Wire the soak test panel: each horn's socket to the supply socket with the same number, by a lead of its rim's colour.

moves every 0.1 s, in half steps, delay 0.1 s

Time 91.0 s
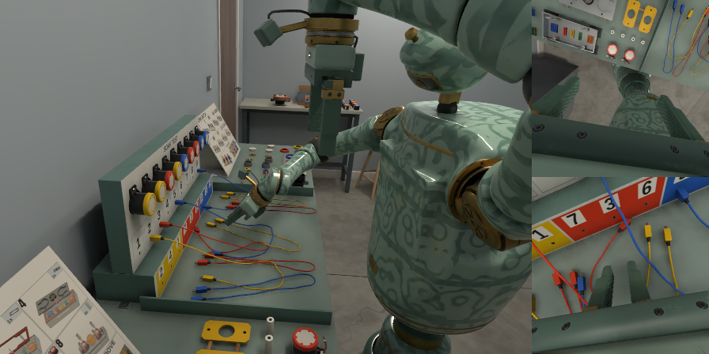C523 R476640493433572519526499596021e551594545 L523537372500600500499500600110e565506319

R508490558501514502500
R506490552500514500500
R506492538502510499500
R503496521502506499500
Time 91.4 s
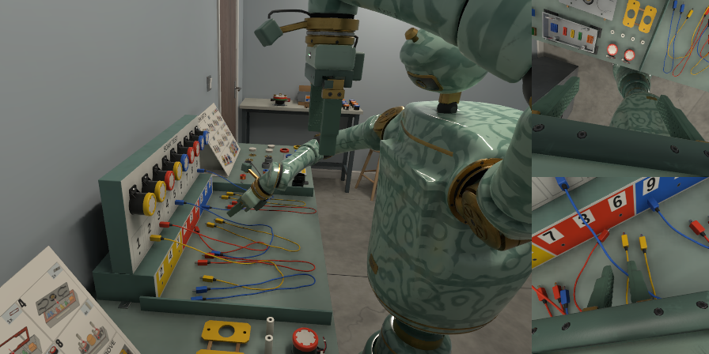C523 R477639504435571525535499594021e555591549 L523537373500600500499500600110e565506319

hold
hold
hold
R482508508
R461520516498502501500
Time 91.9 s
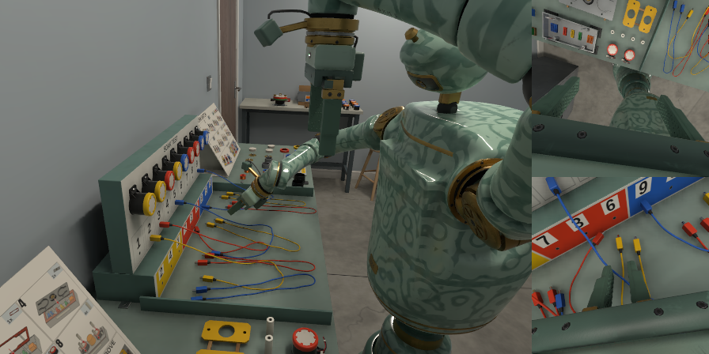C523 R477639505435571526536498593021e555591549 L523537373500600500499500600110e565506319

R441534522e479504484
R434544526498502501500e474508478
R438546524e477512476
R452542520501500502500e482514476
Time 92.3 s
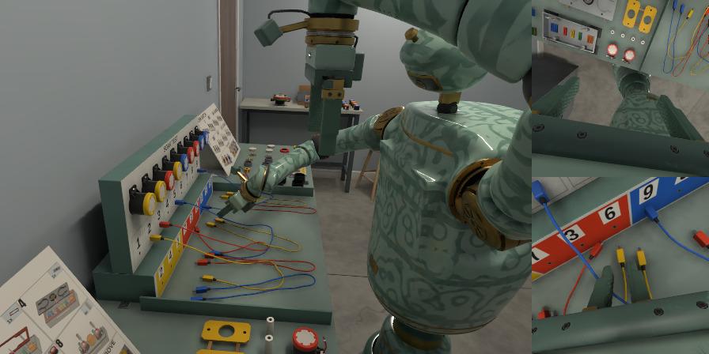C523 R464647510435572527538499593021e550593544 L523537373500600500499500600110e565506319

R467534514e486510483
R480528509
R489524504
R496522500
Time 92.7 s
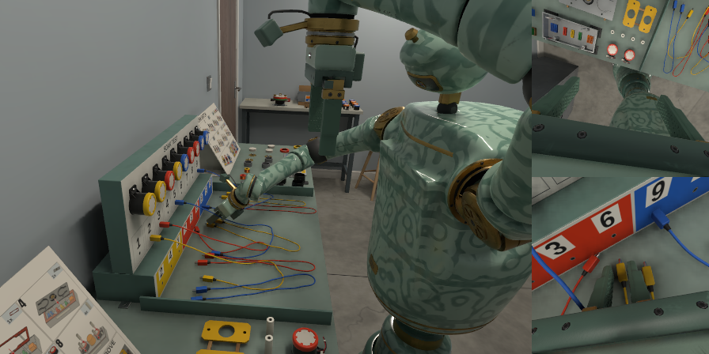C523 R458654512435571527538499593021e548595541 L523537373500600500499500600110e565507319

R500516500
R503506501
hold
R500498500500500500479
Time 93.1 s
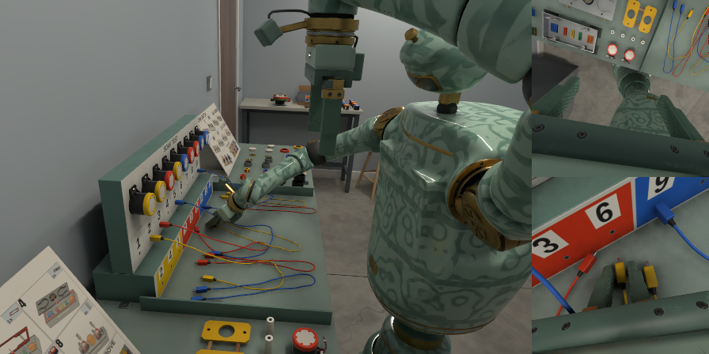C523 R458657512435571527537499593021e548596541 L523537373500600500499500600110e565506319

hold
hold
hold
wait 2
R517484493
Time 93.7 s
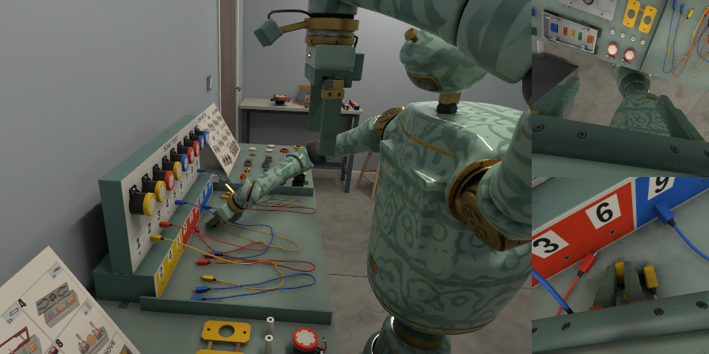C523 R458656512435571527537499593012e548596541 L523537373500600500499500600110e565507319

R532466487
R548442480
R552426475
R540412468500498500500
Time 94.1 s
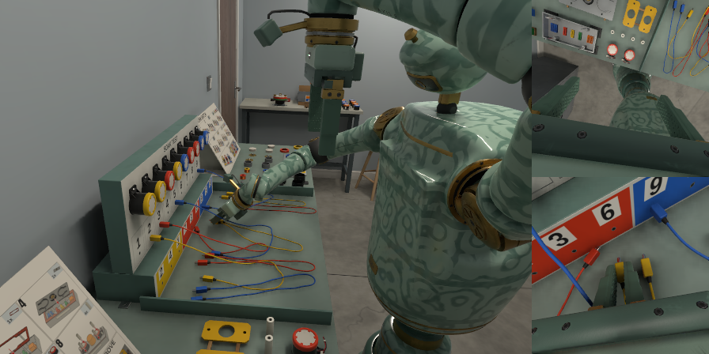C523 R465648509435571527537499593012e551593545 L523537373500600500499500600110e565507319

R517410461500492500500e488470507
R487428441500482500500
R463454422502470499500
R443474415500466500500
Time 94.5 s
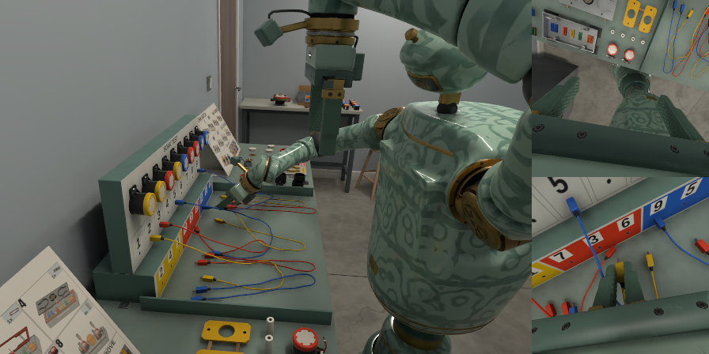C523 R466632499433571521529499596012e547589544 L523537373500600500499500600110e565506319

R428484421500468500500
R413490437500474500500
R407494454498482501500
R419496475e459490452
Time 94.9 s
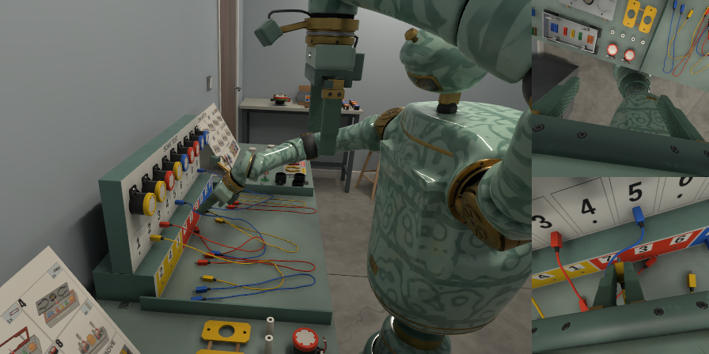C523 R450630484431572507508499600012e536589533 L523537373500600500499500600110e565506319

R439496489499496503500
R469496497
hold
R498498501
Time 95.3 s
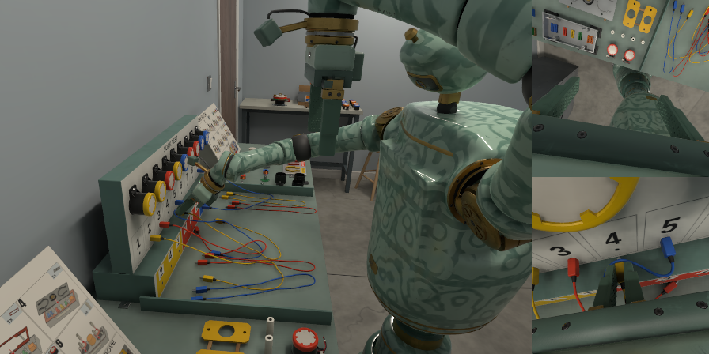C523 R439629481430571504505499600012e532588528 L523537373500600500499500600110e565506319

hold
R500500500
R500500500
R494502501
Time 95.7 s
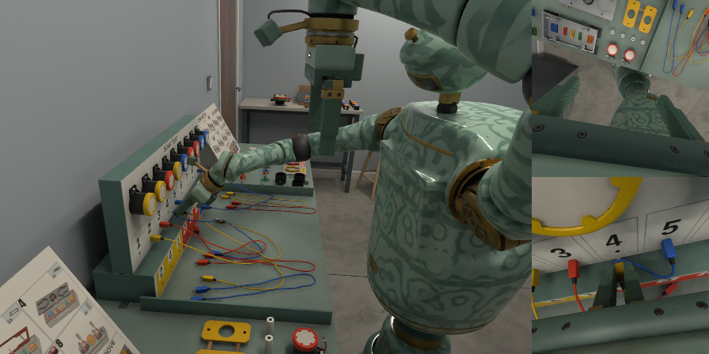C523 R439629481430571504506499600012e532588528 L523537373500600500499500600110e565506319

R487504501501500497500
R482504501
R479500500
R479498500
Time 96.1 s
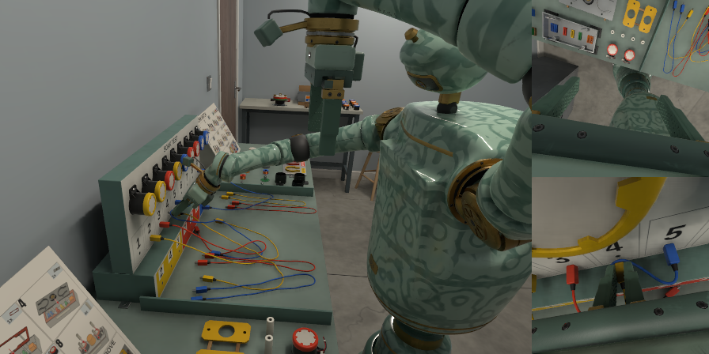C523 R436630482431572505506499600012e530588525 L523537373500600500499500600110e565506319

R478498501
R474500503
R474502503
R474502503
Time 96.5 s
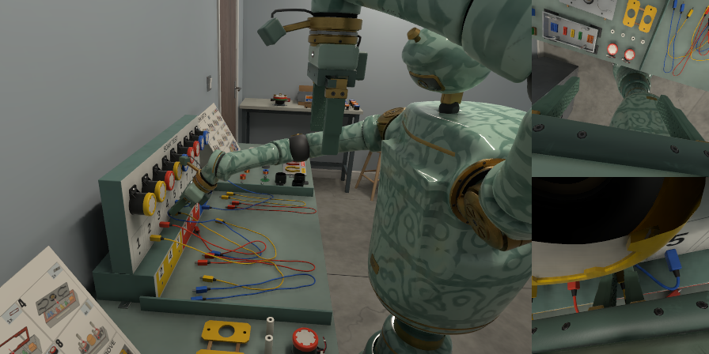C523 R434630482432573505505499600012e529587523 L524537373500600500499500600110e565506319

R479502503
R488502502
R497502502
R498502501
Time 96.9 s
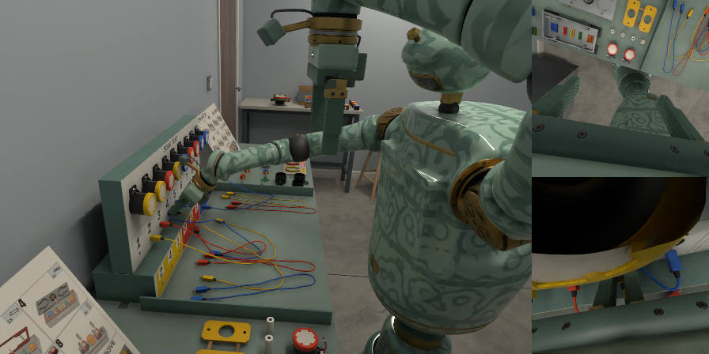C523 R434630482431572505505499600012e530587524 L523537373500600500499500600110e565506319

hold
hold
hold
R500502500
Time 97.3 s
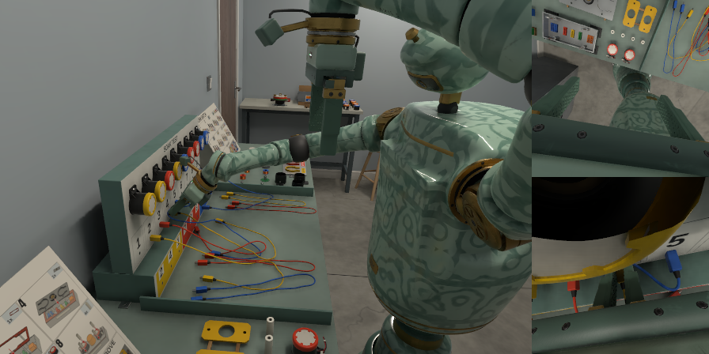C523 R434630482431572505505499600012e530588524 L523537373500600500499500600110e565506319

R502502499
R504502500
hold
hold
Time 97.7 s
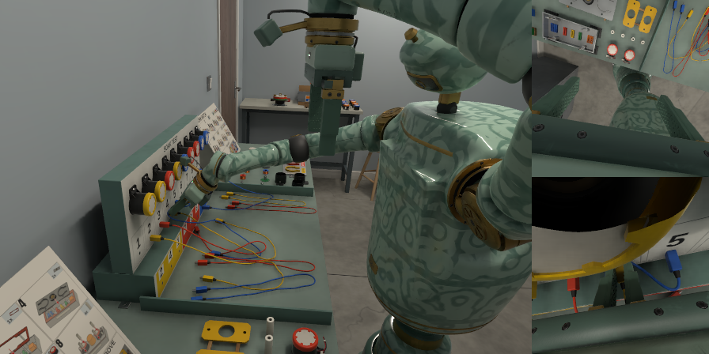C523 R434630482430571505506499600012e530588524 L523537373500600500499500600110e565506319

R513500499
R524500498
R531500498
R538500499498502497500
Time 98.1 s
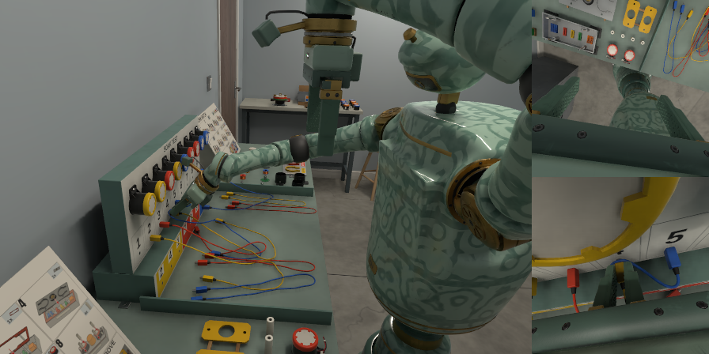C523 R438630482430572505506499600012e532589526 L523537373500600500499500600110e565506319

R543496508498506492500
R551496517498510485500e512488525
R554494522497514479500
R553492525495516475500
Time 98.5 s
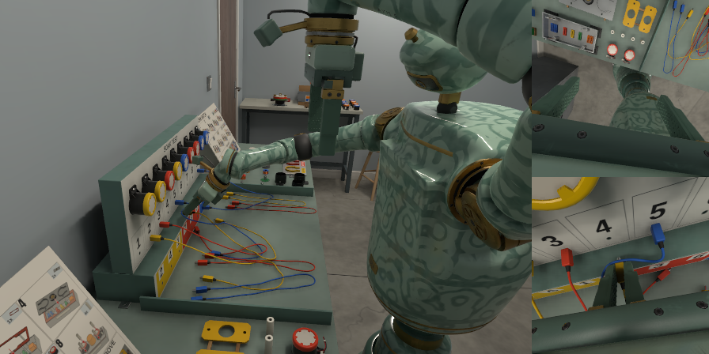C523 R448629484437578508512500599012e534587531 L523537373500600500499500600110e565506319

R544492521494514473500
R535490517493514472500
R531490514493514472500
R528490514493512472500
